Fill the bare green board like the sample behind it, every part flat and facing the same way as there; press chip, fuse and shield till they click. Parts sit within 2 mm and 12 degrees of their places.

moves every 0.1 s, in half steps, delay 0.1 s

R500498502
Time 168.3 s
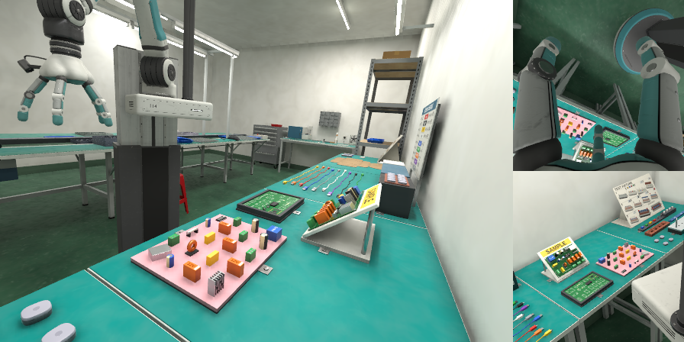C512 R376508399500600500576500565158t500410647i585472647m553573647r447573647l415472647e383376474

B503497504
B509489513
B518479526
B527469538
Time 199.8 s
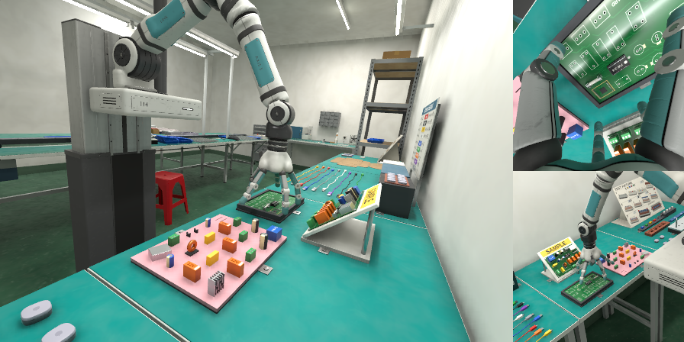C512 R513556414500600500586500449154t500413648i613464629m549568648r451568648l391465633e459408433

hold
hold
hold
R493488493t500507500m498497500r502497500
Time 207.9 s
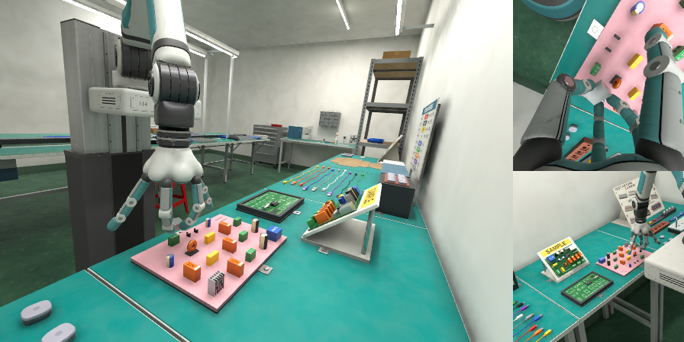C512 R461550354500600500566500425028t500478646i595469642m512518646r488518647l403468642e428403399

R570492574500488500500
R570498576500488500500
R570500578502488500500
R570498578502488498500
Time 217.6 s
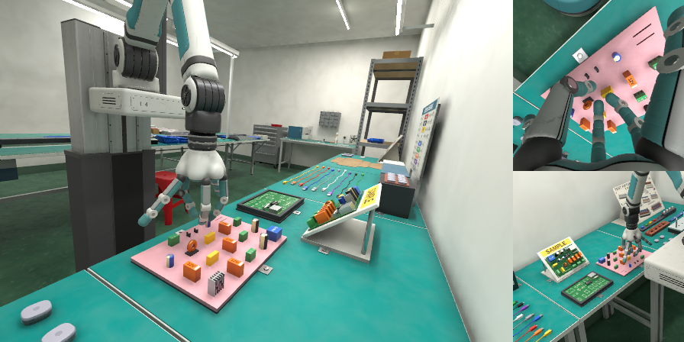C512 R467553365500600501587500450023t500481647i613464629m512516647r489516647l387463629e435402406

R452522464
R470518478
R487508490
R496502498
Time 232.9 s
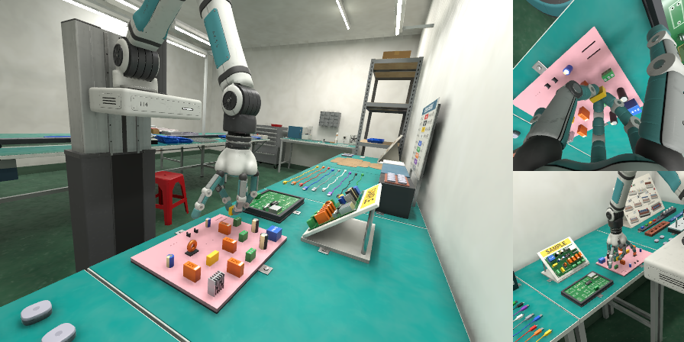C512 R488552384500600500587500450009t500488646i598468640m507511646r493510647l402468640e444403415

R554498595
R554498595
R552498594
R552498594t500503499
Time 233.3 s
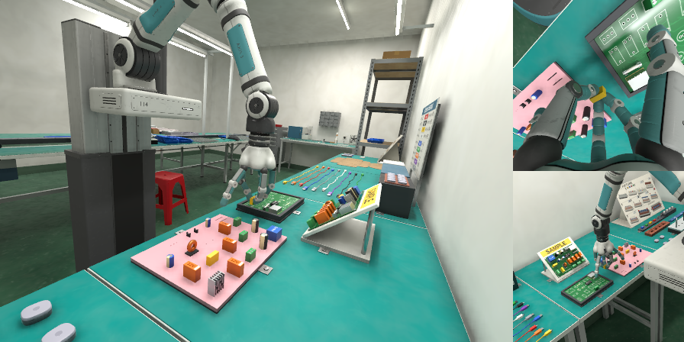C512 R500552405500600499587500450009t500488646i598468640m507511646r493510647l402468640e452402427

R554498595502498500500
R552498592
R552498592
R552500592
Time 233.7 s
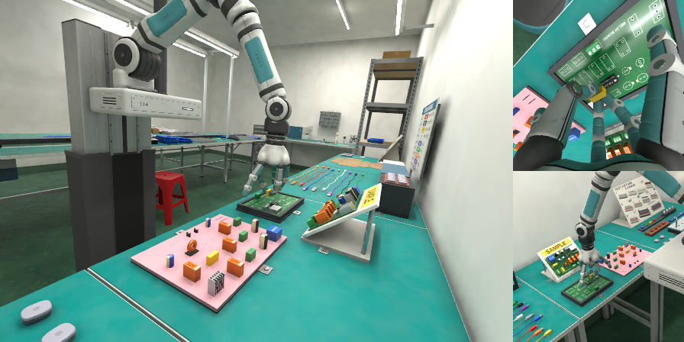C512 R513552427499600500587501451009t500487647i598468640m507510646r493510647l402468640e458404439

R550508590
R547520584
R537524567
R523522543
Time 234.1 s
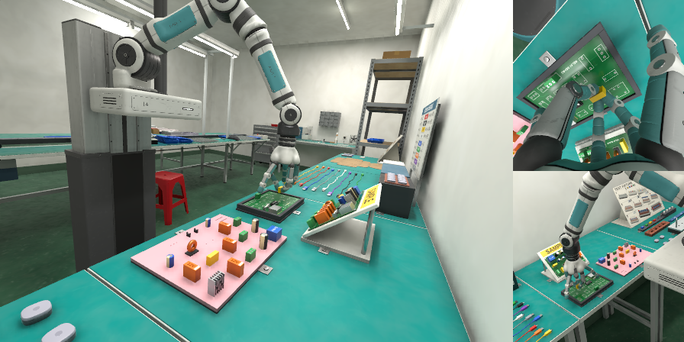C512 R524556446499600500587501451009t500487647i598468640m507510646r493510647l402468640e464409450

R512512521
R501504506500500498500
hold
hold
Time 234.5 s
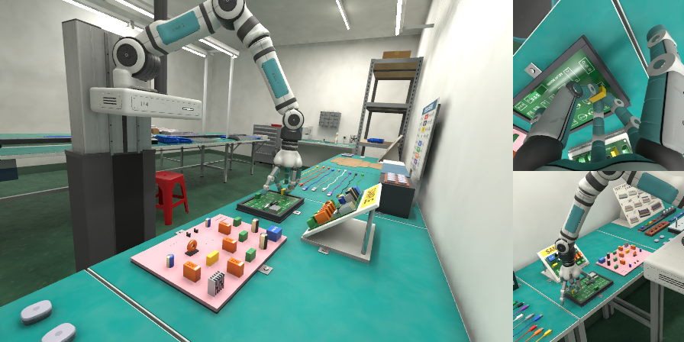C512 R526559450500600500587500451009t500487647i598468640m507510646r493510647l402468640e466413454

hold
R498498500
hold
R498500500499500506500
R498502500501498510500
R498504500
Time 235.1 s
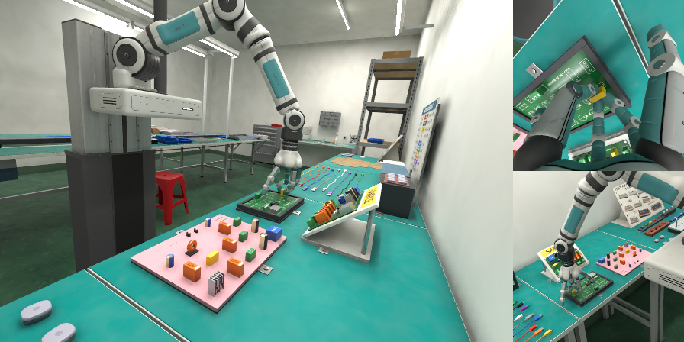C512 R526559450497600500587503451009t500487647i598468640m507510646r493510647l402468640e467414454

R496504500500500502500
R498504500
hold
R498504498t500504498m500497499r503496497
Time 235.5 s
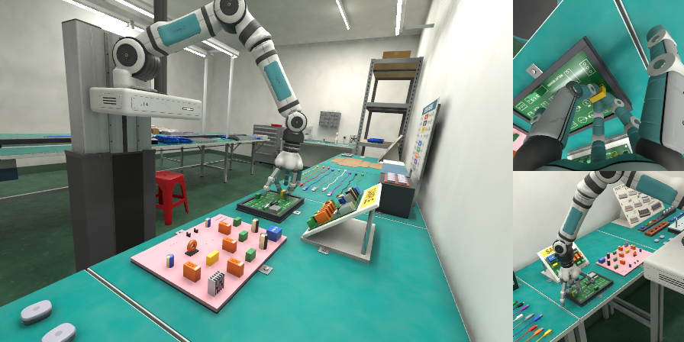C512 R526560450495600500587504451009t500487647i598468640m507510646r493510646l402468640e468416454

R498504500
R498502500
hold
hold
hold
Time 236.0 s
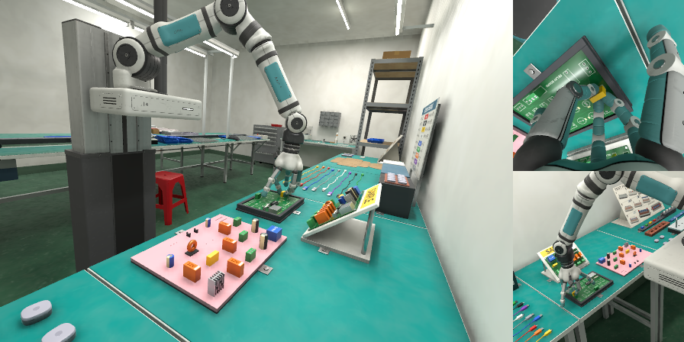C512 R526561450495600500587504451009t500487647i598468640m508510646r493510646l402468640e468417454

hold
R496500500m499498499r502497498
hold
hold
Rt500503498r501497498
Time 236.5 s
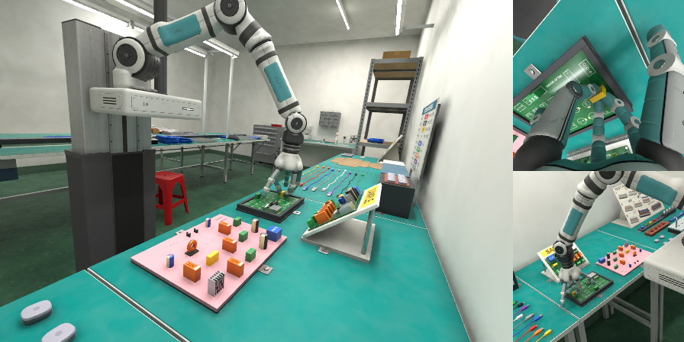C512 R526561450495600500587504451009t500488647i598468640m508510646r493510646l402468640e468417454

Rt500501500m500499500r500499500
Rt500499500m501500500r500501500
Rm501501500
Rt500499500r499501500
Rt500499500m501501500r499501500
Rt500497500m502503500r498503500
Rr498502500
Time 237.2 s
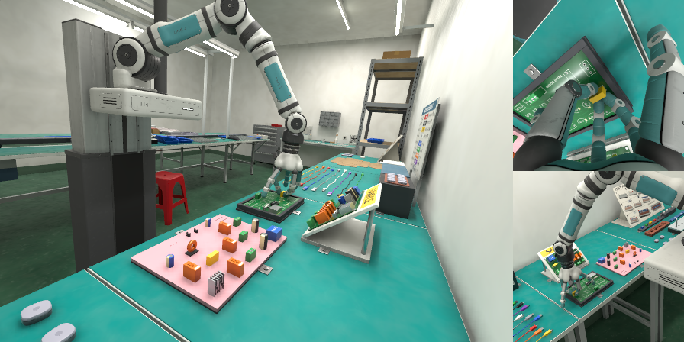C512 R526561450495600500587504451013t500486647i598468640m509512646r492512646l402468640e468417454

Rt500497500i504499497l496499497
Ri509497494l491497494
Ri512496492l490497493
Ri511497492l491497494
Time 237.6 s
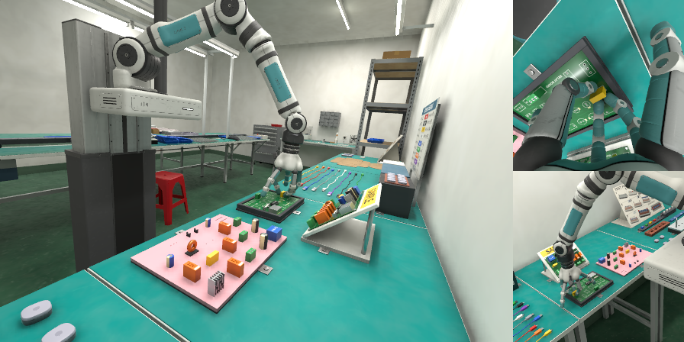C512 R526561450495600500587504451018t500483647i603466637m510514646r491513646l397466637e468417454

Rr499501500l493498494
Ri503499497
Ri504499496l497499497
R496496498t500499499i504499496m500501500
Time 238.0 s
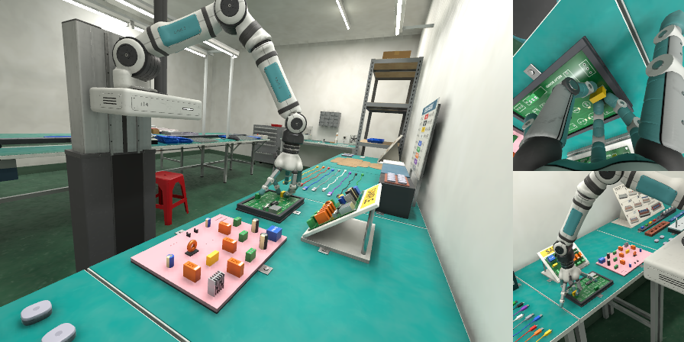C512 R526561450495600500587504451019t500482647i609465633m510514646r490514646l389464631e468417454

R496484498501500494500
R496470498501498490500t500499500i504499496
R489452491501492492500
R478442477500482496500
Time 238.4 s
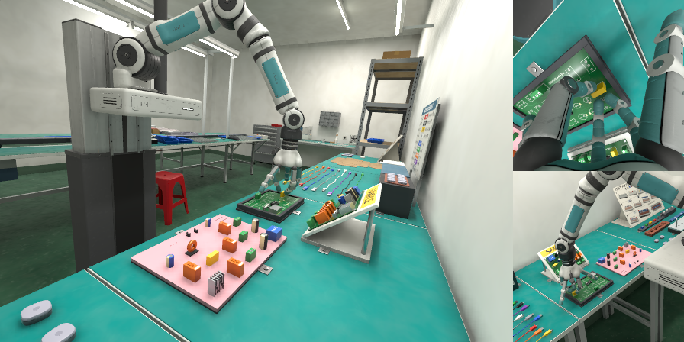C512 R526557450499600500588501453020t500481646i610465632m510515646r490514646l388464630e466413453

R463452456500466500500
R447470436500454500500
R436486422500450500500
R431494418498448500500
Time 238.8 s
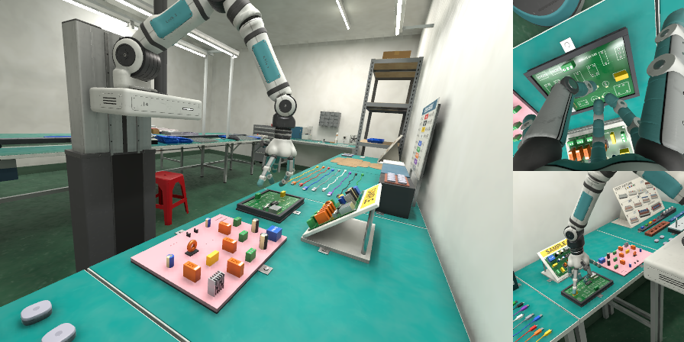C512 R517548439501600501598500479020t500481647i611465631m510515646r490514646l388464629e459403448

R429498415498448500500
R429498415500448502500
R429498413500446502500
R429498413498446500500
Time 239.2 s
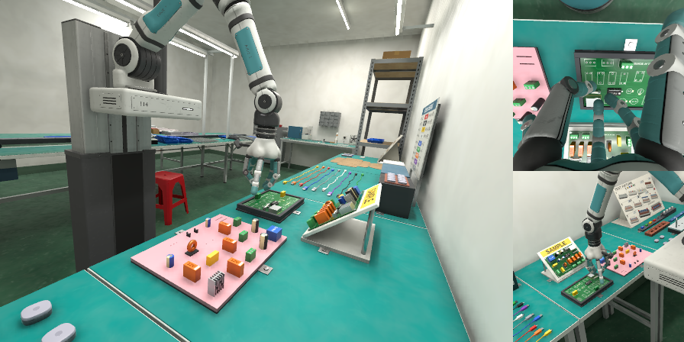C512 R502548420500600501598500519020t500481647i611465631m510515646r490514646l388464629e452398438

R429498415498448500500
R429500415498448500500
R429504415500446502500
R429510415500446502500
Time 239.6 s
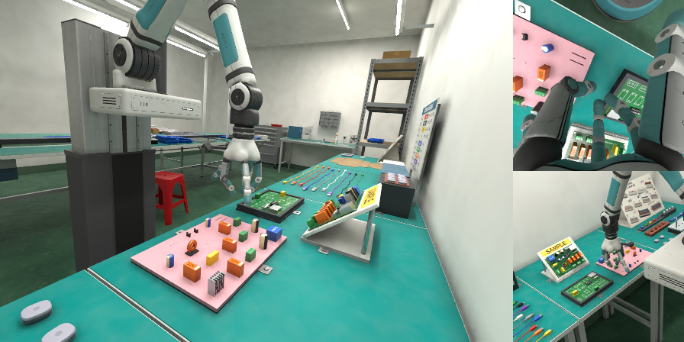C512 R486548401501600500583499556020t500481647i611465631m510515646r490514646l388464629e445396427

R434526422498448500500
R441538431498452500500
R457534451498462502500
R475524471498474500500
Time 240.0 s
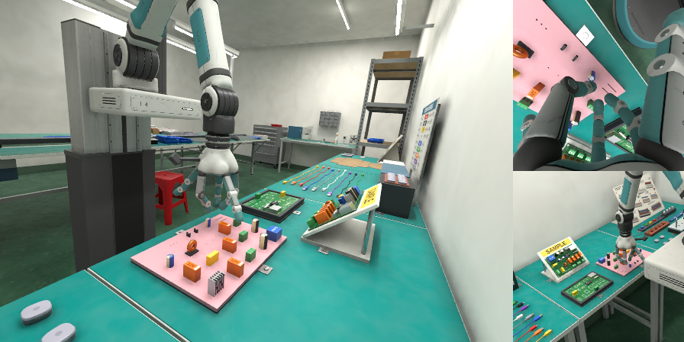C512 R473555385500600501556499583020t500481647i611465631m510515646r490514646l388464629e440399414

R487512486
hold
hold
hold
